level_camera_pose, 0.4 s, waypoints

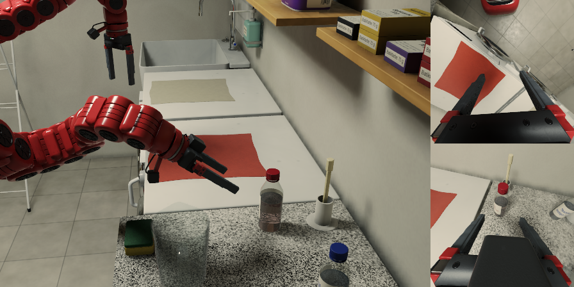R 25 524 852, 75 64 19, 26 -2 -96, 80. L -294 438 1307, 0 100 0, -79 0 61, 80. Camera 688, 0 46 89, 100 0 0
R506631463575564519526498404080 L427610577500600500421500561080

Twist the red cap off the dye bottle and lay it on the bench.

R536656472578560519524500403080
